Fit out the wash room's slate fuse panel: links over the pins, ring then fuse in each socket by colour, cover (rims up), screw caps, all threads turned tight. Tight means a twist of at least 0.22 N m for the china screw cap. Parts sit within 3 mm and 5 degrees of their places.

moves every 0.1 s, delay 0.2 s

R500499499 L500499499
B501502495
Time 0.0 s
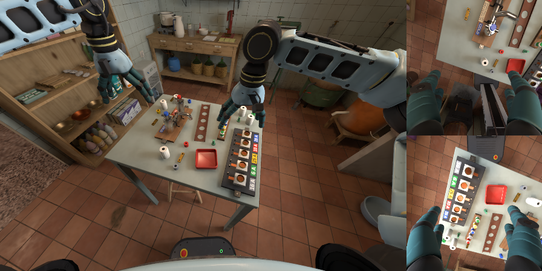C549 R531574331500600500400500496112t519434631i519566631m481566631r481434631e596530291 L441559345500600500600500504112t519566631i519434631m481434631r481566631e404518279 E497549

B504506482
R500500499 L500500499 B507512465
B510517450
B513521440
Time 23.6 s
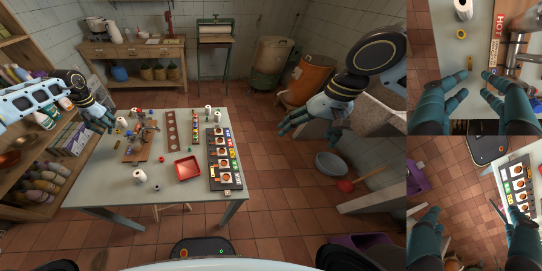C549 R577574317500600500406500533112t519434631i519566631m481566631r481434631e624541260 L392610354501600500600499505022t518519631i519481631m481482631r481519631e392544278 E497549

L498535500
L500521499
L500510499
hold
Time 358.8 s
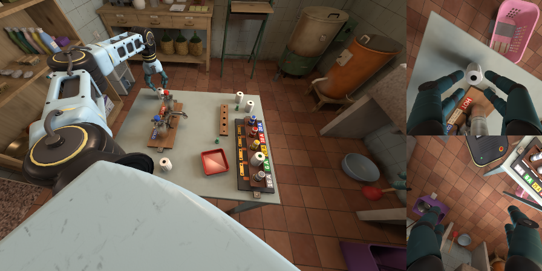C557 R615569254500600500446500584112t519434631i519566631m481566631r481434631e617539182 L441612403500600500591500542034t518525631i519475631m481474631r481526631e422549329 E535557

L499503498
L499507498500499500500
L499513499
L500516499
L500515499
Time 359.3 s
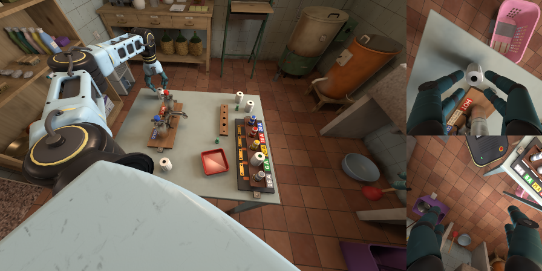C557 R615569254500600500446500584112t519434631i519566631m481566631r481434631e617539182 L441615403500600500591500542034t518525631i519475631m481474631r481526631e422550330 E535557

L500511499
L500505499
hold
hold
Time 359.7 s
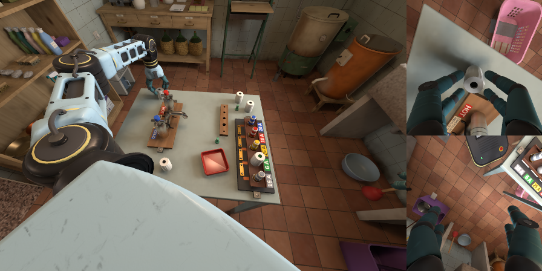C557 R615569254500600500446500584112t519434631i519566631m481566631r481434631e617539182 L441619403500600500590500543034t518525631i519475631m481474631r481526631e423551330 E535557

hold
Lt500489500i500511500m500512500r500489500
hold
Lt500494499m500507500r500490500
Li500499500m500500499r500496500
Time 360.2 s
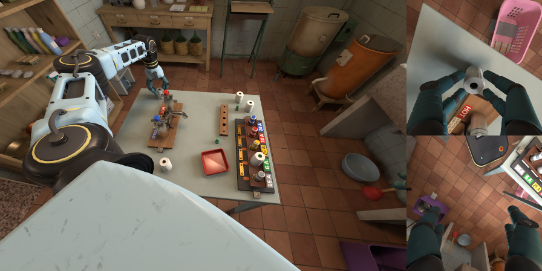C557 R615569254500600500446500584112t519434631i519566631m481566631r481434631e617539182 L441619403500600500590500543020t518518632i519481631m481482631r481519631e423551330 E535557

Lt500495498i500504498m500505498r500497499
Lt500491498i500510497m500512496r500492497
Lt500488496i500517493m500518493r500486494
Li500517493m500518493r500485494
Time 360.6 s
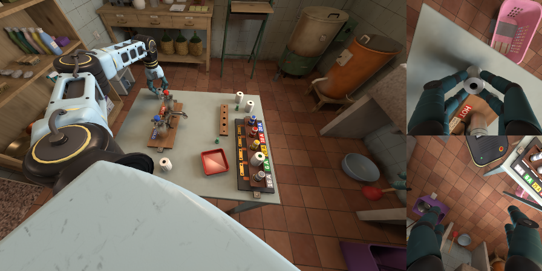C557 R615569254500600500446500584112t519434631i519566631m481566631r481434631e617539182 L441619403500600500590500543018t519516631i519482631m481483631r481516631e423551330 E535557

Li500516494
Lm500516494
L500498498
L500496498
L500489499
L500480499
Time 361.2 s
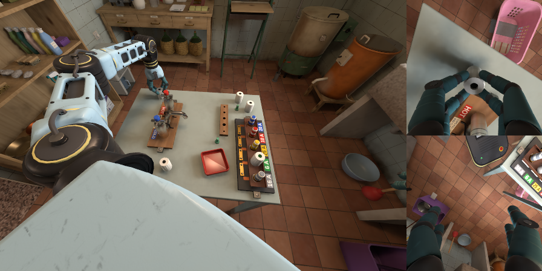C557 R615569254500600500446500584112t519434631i519566631m481566631r481434631e617539182 L441619403500600500591500543015t519515631i519484630m481484631r481515630e423551330 E535557

L500475499
L500475498
L500481498
L500489499
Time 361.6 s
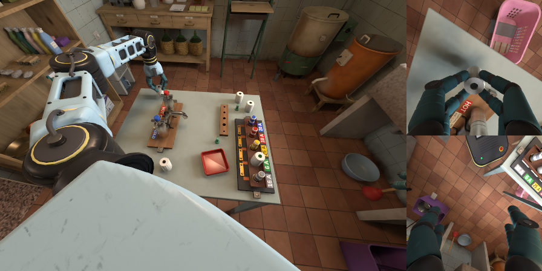C557 R615569254500600500446500584112t519434631i519566631m481566631r481434631e617539182 L441613403500600500590500543015t519515631i519484630m481484631r481515630e422549329 E535557

L500495499
hold
hold
hold
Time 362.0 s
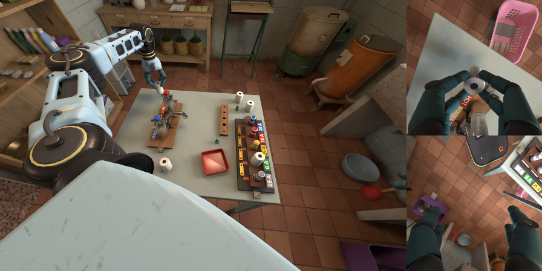C557 R615569254500600500446500584112t519434631i519566631m481566631r481434631e617539182 L441609403500600500590500543015t519515631i519484630m481484631r481515630e422549329 E535557

L504495497500499500500
L509489495500497500500
L518480492500494500500
L526472489500491500500
L535465485500487500500
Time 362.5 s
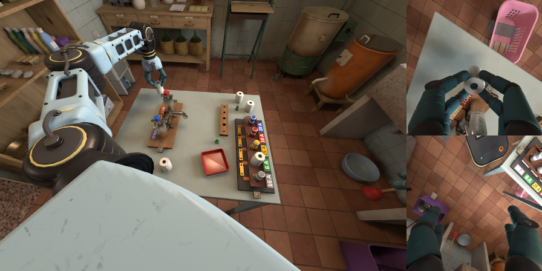C557 R615569254500600500446500584112t519434631i519566631m481566631r481434631e617539182 L443607402500600500590500544015t519515631i519484630m481484631r481515630e421548329 E535557

L541463481500484500500e503489501
L547468476500482499500e503489501
L550477473500481499500
L554486469500480500500
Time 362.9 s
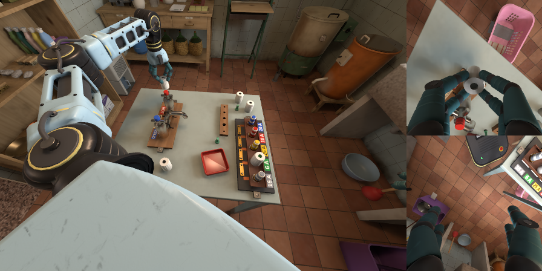C557 R615569254500600500446500584112t519434631i519566631m481566631r481434631e617539182 L456596397500600500581500558015t519515631i519484630m481484631r481515630e421544329 E535557

L556493467500478500500
L557498465499478500500
L557500464499477499500
L557500464499477499500
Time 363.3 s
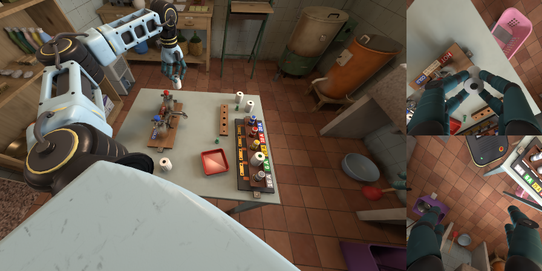C557 R615569254500600500446500584112t519434631i519566631m481566631r481434631e617539182 L474591387500600501564499577015t519515631i519484630m481484631r481515630e424543330 E535557

L557499464499477499500e526496511
L556499463499477500500e527496510
L555500462500478500500e530496510
L553500459500477499500e531496509
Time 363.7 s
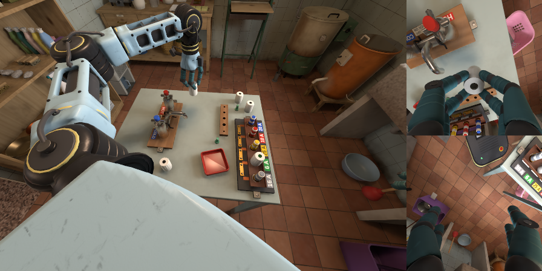C557 R615570254500600500446500584112t519434631i519566631m481566631r481434631e617539182 L494591375500600500541500591015t519515631i519484630m481484631r481515630e432542334 E535557

L551500457500477499500
L549499455500477499500
L547499453499477499500
L546499452499476499500
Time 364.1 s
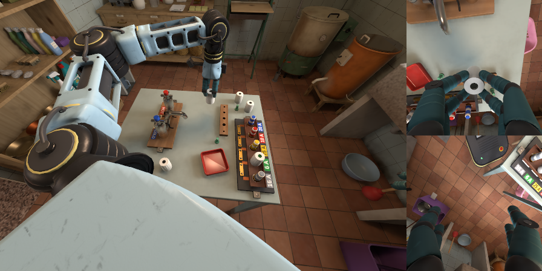C557 R615569254500600500446500584112t519434631i519566631m481566631r481434631e617539182 L513591361500600501514499599015t519515631i519484630m481484631r481515630e442541337 E535557

L546500452499476500500
L546500452500476500500
L546501452500477500500
L544504452500477499500e545496495
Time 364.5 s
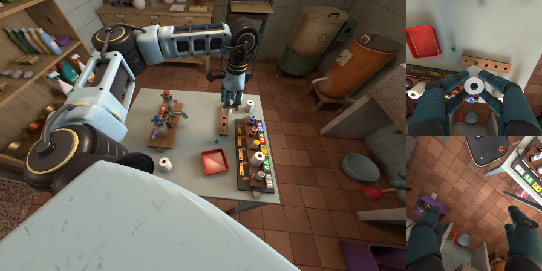C557 R615569254500600500446500584112t519434631i519566631m481566631r481434631e617539182 L530591344499600500485499599015t519515631i519484630m481484631r481515630e456540338 E535557

L542506452500477499500i501515494m501515494r501485494
L536509455500478499500
L530510460499481499500
L522509470499486499500
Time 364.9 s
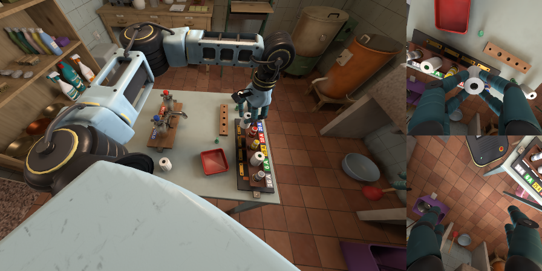C557 R614569254500600500446500584112t519434631i519566631m481566631r481434631e617539182 L546593328499600501458499591015t519515631i519484630m481484631r481515630e472539335 E535557

L514507479500490499500
L507504489
hold
hold
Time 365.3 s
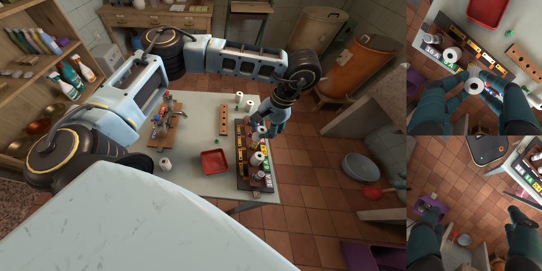C557 R614569254500600500446500584112t519434631i519566631m481566631r481434631e616539182 L554596317499600501443499582015t519515631i519484630m481484631r481515630e479540333 E535557

L498499500i501515494m501516494r501485494
Li501515494m501516494r501485494
Li501515494m501515494r501485494
Li501515494m501516494r501485494
Li501515494m501516494r501485494
Li501515494m501516494r501485494
Lt499490497i501515494m501516494r501485494
Li501515494m501516494r501485494
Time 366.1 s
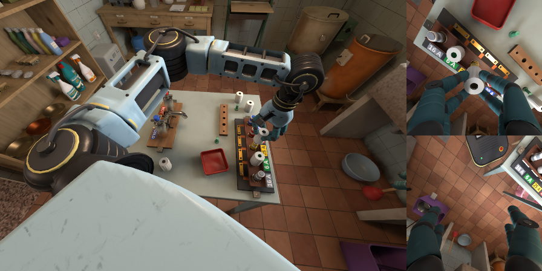C557 R614569254500600500446500584112t519434631i519566631m481566631r481434631e617539182 L554596317500600501443499582015t519515631i519484630m481484631r481515630e479540333 E535557

Li501515494m501516494r501485494
Li501515494m501516494r501485493
Li501515494m501516494r501485494
Li501515494m501516494r501485494
L498499500i501515494m501516494r501486494
L497499500i501515494m501516494r501486494
Li501515494m502516494r501486494
L498500500i502515494m502516494r501486494
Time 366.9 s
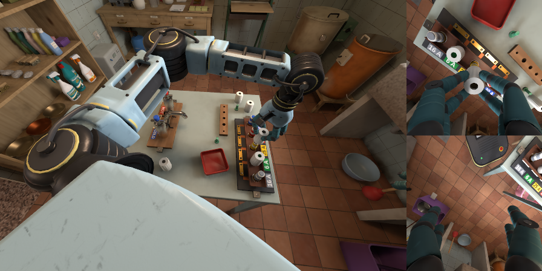C557 R614569254500600500446500584112t519434631i519566631m481566631r481434631e617539182 L554596317500600501443499582015t519515631i519484630m481484631r481515630e479540333 E535557

Li502515494m502516494r502486494
Li502515494m502516494r502486494
Li502515494m502516494r502486494
Li502515494m502516494r502485494
Li502515494m502516494r502485494
Li502515494m502516494r502486494
Li502515494m502516494r502486494
Li502515494m502516494r502486494
L498501500i502515494m502516494r502485494
L498504500i502515494m502516494r502485494
L498510500i502515494m502516494r502486494
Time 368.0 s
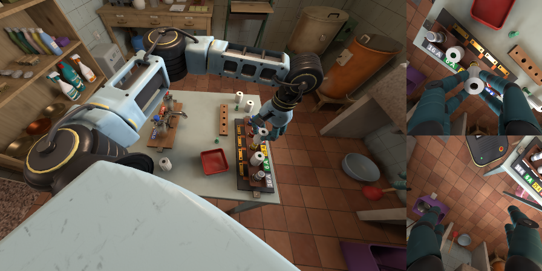C557 R614569254500600500446500584112t519434631i519566631m481566631r481434631e617539182 L554596317500600501443499582015t519515631i519484630m481484631r481515630e479540333 E535557

L498518499499500500500i502515494m502516494r502486494
L498524499i502515494m502516494r502485494
L499526499i502515494m502516494r502485494
L499523500i502515494m502516494r502485494
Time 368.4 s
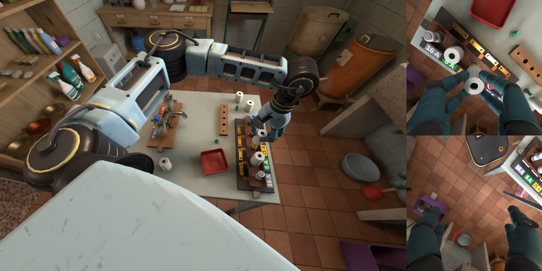C557 R614569254500600500446500584112t519434631i519566631m481566631r481434631e617539182 L554601317500600500443500582015t519515631i519484630m481484631r481515630e479542334 E535557

L498518500i502515494m502516493r502486493
L498512500i502515494m502516493r502486493
L498507499i502515494m502516494r502486494
L499504499i502515494m502515494r502486494
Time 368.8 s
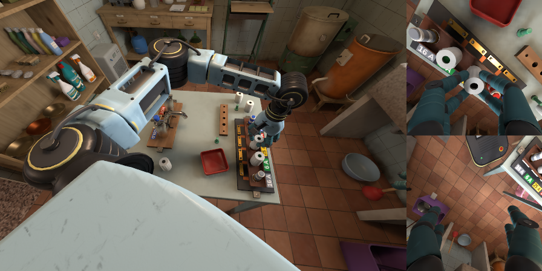C557 R614569254500600500446500584112t519434631i519566631m481566631r481434631e617539182 L554609317500600500443500582015t519515631i519484630m481484631r481515630e479546334 E535557

Li502515494m502515494r502485494
Li502515494m502516494r502485494
Li502515494m502515494r502485494
Li502515494m502515494r502485494
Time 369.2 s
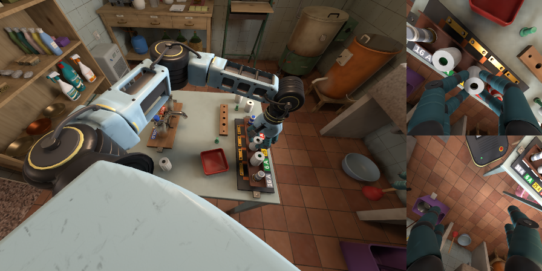C557 R614569254500600500446500584112t519434631i519566631m481566631r481434631e617539182 L554610317500600500443500582016t519516631i519484630m481484631r481515630e480546333 E535557

Li502515494m502515494r502485494
L499500500500502499500i502515494m502515494r502485494
L499500500500508499500i502515494m502515494r502485494
L499500500500521500500i502515494m502515494r502485494
L499500500500542500500i502515494m502515494r502485494
L499500500500559500500i502515494m502515494r502485494
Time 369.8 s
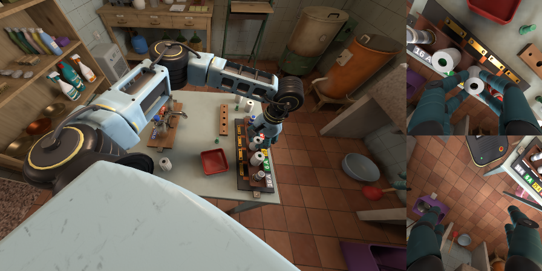C557 R615569254500600500446500584112t519434631i519566631m481566631r481434631e617539182 L554610317500600500451500587016t519515631i519484630m481484631r481515630e479546334 E535557

L499500500500568500500t499490496i502515494m502515494r502486494
L499500500500571500500i502515494m502515494r502486494
L499500499500572500500i502515494m502516494r502486494
L499500499500572499500i502515494m502516494r502486494
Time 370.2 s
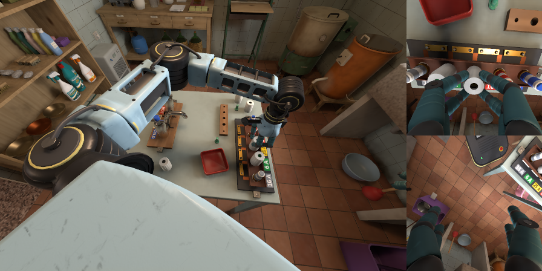C557 R615569254500600500446500584112t519434631i519566631m481566631r481434631e617539182 L554610317500600500525500597015t519515631i519484630m481484631r481515630e480547334 E535557

L499500499500572499500i502515494m502516494r502486494e501499500
L499499499500572500500i502515494m502515494r502486494
L499499499500572500500i502515494m502516494r502486494
L499500499500572500500i502515494m502516494r502486494
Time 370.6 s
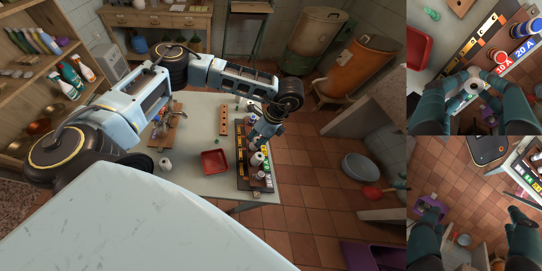C557 R615570254500600500446500584112t519434631i519566631m481566631r481434631e617539182 L554611317500600500590500543015t519515631i519484630m481484631r481515630e480547333 E535557

L499500499500572500500i502515494m502516494r502486494
L499499499500572500500i502515494m502516494r502486494
L499499499499572500500i502515494m502516494r502486494
L499500499499572500500i502515494m502516494r502486494
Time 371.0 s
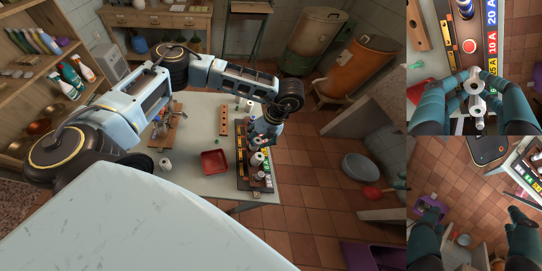C557 R615570254500600500446500584112t519434631i519566631m481566631r481434631e617539182 L554611317499600500586501448015t519515631i519484630m481484631r481515630e480547333 E535557

L498500499499572499500i502515494m502516493r502486494
L498499499500572499500i502515494m502516493r502486494
L498499500500572500500i502515494m502516494r502486494
L498499500500572500500i502515494m502516494r502486494
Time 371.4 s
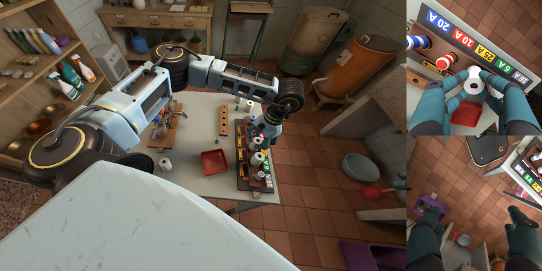C557 R614570254500600500446500584112t519434631i519566631m481566631r481434631e617539182 L554611317500600500515500401015t519515631i519484630m481484631r481515630e479548333 E535557

L499499500500572500500i502515494m502516494r502486494
L499500500500572500500i502515494m502516494r502486494
L499499500500572500500i502515494m502516494r502486494e501497500
L499499500499572500500i502515494m502516494r502486494
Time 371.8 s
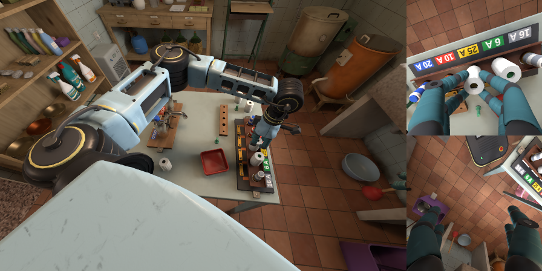C557 R614570254500600500446500584112t519434631i519566631m481566631r481434631e617539182 L554611317500600501442500419015t519515631i519484630m481484631r481515630e479548334 E535557

L499499500499572500500i502515494m502516494r502486494
L499499500500560500500i502515494m502516494r502486494
L499499500500538500500i502515494m502516493r502486494
Li502515494m502516493r502486494
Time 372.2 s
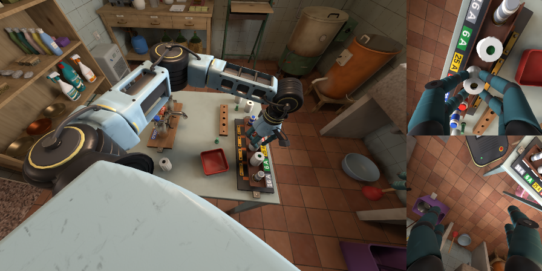C557 R615570254500600500446500584112t519434631i519566631m481566631r481434631e617539182 L554611317500600500401500489015t519515631i519484630m481484631r481515630e479547334 E535557

Li502515494m502516494r502486494
Li502515494m502515494r502486494
Li502515494m502515494r502486494
L498499499500498500500t500494498i501509497m501509497r501492497
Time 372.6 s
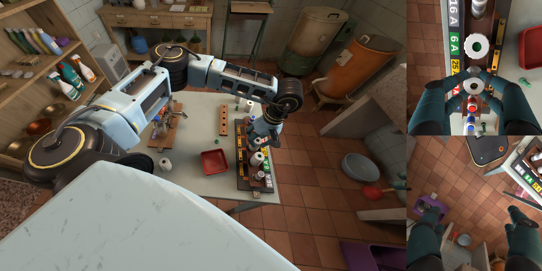C557 R615570254500600500446500584112t519434631i519566631m481566631r481434631e617539182 L554611317500600500400500504016t519515631i519484630m481484631r481515630e479548334 E535557

L498499499500493500500t500499500i500501500m500501500r500499500
L499499500500481500500t500502500i500498500m500498500r500502500
L499500500500461500500t500504500i500496500m500496500r500504500
L499500499500444500500t500506500i500494500m500494500r500506500
L498500499500434500500t500506500i500493500m500494500r500507500
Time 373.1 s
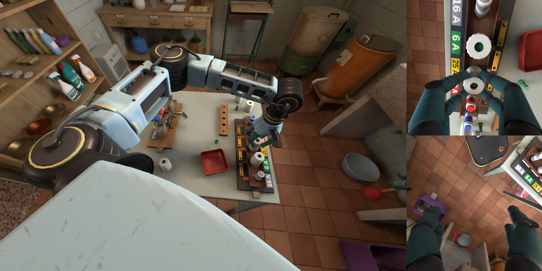C557 R614570254500600500446500584112t519434631i519566631m481566631r481434631e617539182 L554611317500600500401500490019t519518631i519482631m481482631r481517630e479548334 E535557

L498500500500431500500i500495500m500496500r500507501
L498499500501431500500t500501500i500499500m500499500r500502501
L499499500501431500500e502497500
L499499500501431500500
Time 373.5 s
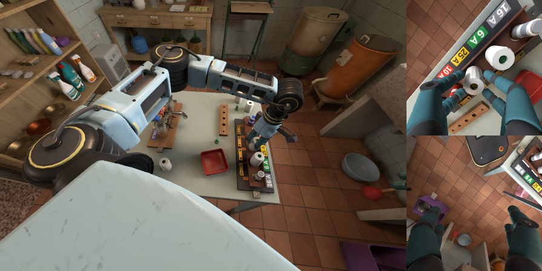C557 R614570254500600500446500584112t519434631i519566631m481566631r481434631e617539182 L554611317500600500437500422032t519524631i519475631m481476631r481525631e479548334 E535557

L499500500500431500500r500499500
L498500500500431499500
L498500500500431499500
L498499500500431500500
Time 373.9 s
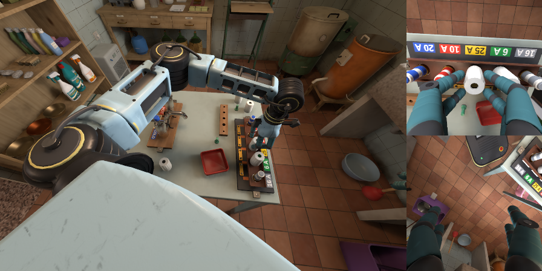C557 R614570254500600500446500584112t519434631i519566631m481566631r481434631e617539182 L554611317499600500516500401031t519524631i519476631m481477631r481524631e479547334 E535557

L499499499500430500500
L499499499500430500500
L499500499501431500500e502498500
L499500500500431500500
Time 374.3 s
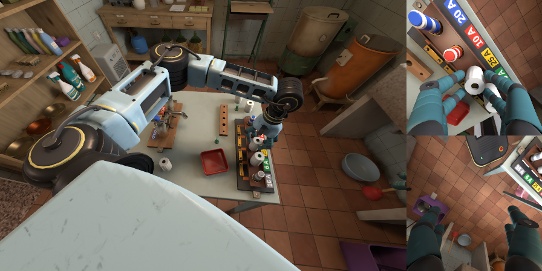C557 R614570254500600500446500584112t519434631i519566631m481566631r481434631e617539182 L554611317500600500585500447031t519524631i519476631m481477631r481524631e479548334 E535557

L499499500500431500500
L498499500500431500500
L498499500500431500500
L498500499500431500500
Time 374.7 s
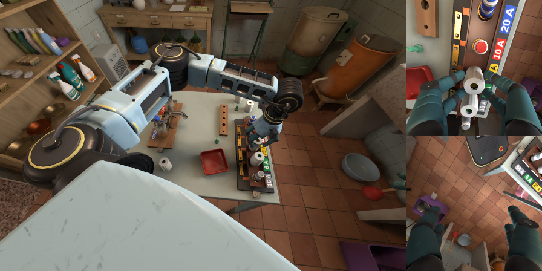C557 R614570254500600500446500584112t519434631i519566631m481566631r481434631e617539182 L554611317500600500596500528031t519524631i519476631m481477631r481524631e479547334 E535557

L499500499500431500500
L499500499500431500500e502498500
L499499500500431500500
L499499500500431500500
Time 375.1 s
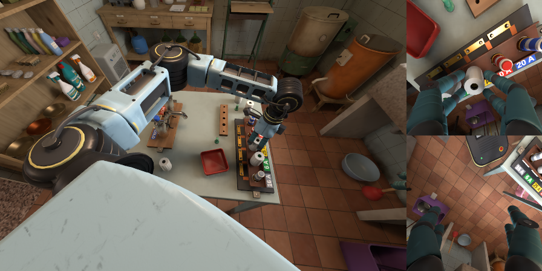C557 R614570254500600500446500584112t519434631i519566631m481566631r481434631e617539182 L554611317500600500543500590031t519524631i519476631m481477631r481524631e479547334 E535557

L498499500500441500500
L498500500500463500500
hold
hold
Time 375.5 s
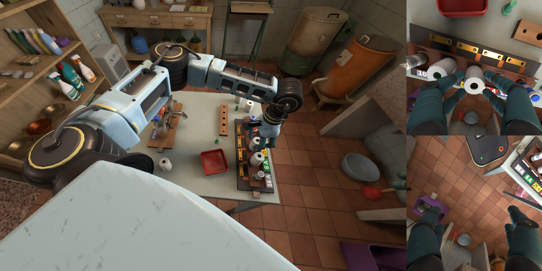C557 R614570254500600500446500584112t519434631i519566631m481566631r481434631e617539182 L554611317500600500464500593031t519524631i519476631m481477631r481524631e479547334 E535557

hold
hold
Lt500495500i500510500m500505500r500494500
hold
Lt500495500i500505500m500505500
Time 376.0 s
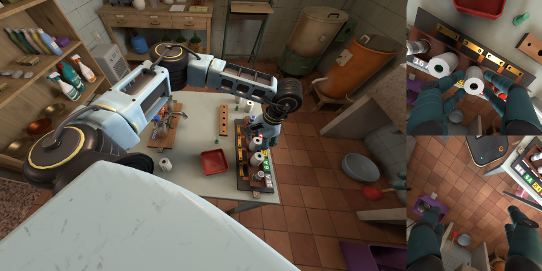C557 R614570254500600500446500584112t519434631i519566631m481566631r481434631e617539182 L554611317500600500461500592030t519523631i519477631m481477631r481524631e479547334 E535557

Lt500495500i500499500m500505500r500494500
Lt500498499i500503499m500502499r500497499
Lt500495498i500510497m500508497r500492497
Lt500493497i500515495m500513495r500488495
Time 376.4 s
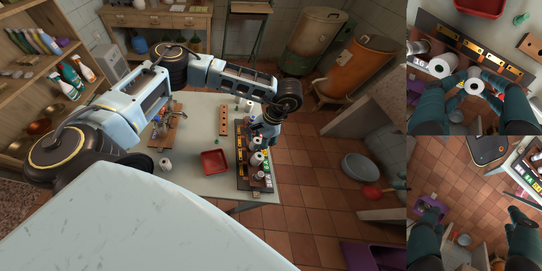C557 R614570254500600500446500584112t519434631i519566631m481566631r481434631e617539182 L554611317500600500461500592020t519518631i519481631m481481631r481518631e479547334 E535557

hold
L499499500500505500500m500511496
L499499500500516500500
L499499500500531500500
L499499500500548500500
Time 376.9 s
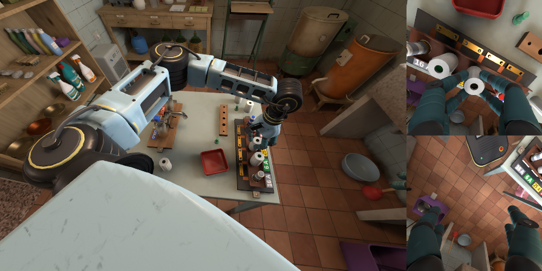C557 R614570254500600500446500584112t519434631i519566631m481566631r481434631e617539182 L554611317500600500467500594017t519516630i519483631m481483630r481517631e479547334 E535557

L499499500500560500500
L499499500500566500500i500514495m500512496r500488496
L499499500500568500500t499493497i500516493m500513495r500486494
L499499500500568499500t499492497i500518493m500515494r500484494
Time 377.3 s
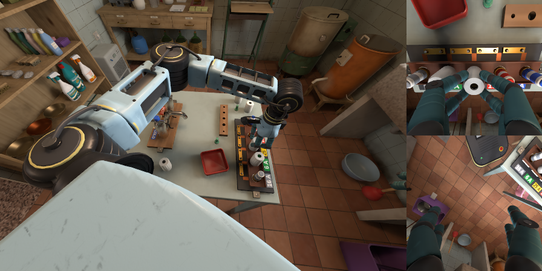C557 R614570254500600500446500584112t519434631i519566631m481566631r481434631e617539182 L554611317500600500531500595017t519516630i519483631m481483630r481517631e479548334 E535557

L499499500500568499500
L499499500500568499500
L499499500500568500500i500516494
L499499500500568500500
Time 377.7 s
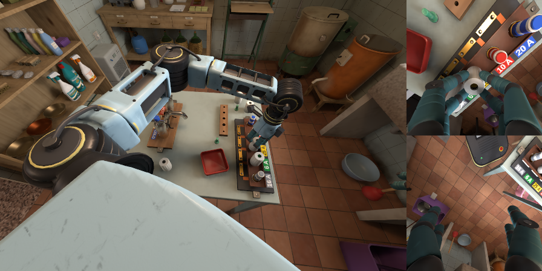C557 R614570254500600500446500584112t519434631i519566631m481566631r481434631e617539182 L554611317500600500591500541016t519516630i519484631m481483630r481517631e479548334 E535557

L499499499500568500500
L499499499500568500500e501497500
L499499500500569500500
L499499500500568500500
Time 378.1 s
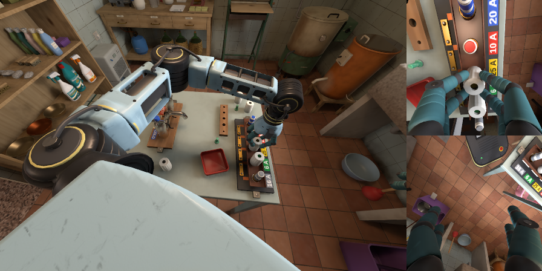C557 R615570254500600500446500584112t519434631i519566631m481566631r481434631e617539182 L554611317500600500592500460016t519516630i519484631m481483630r481517631e480548333 E535557

L499499500499568500500i500517493
L499499499499568500500
L498499499499568500500
L498499499500568499500
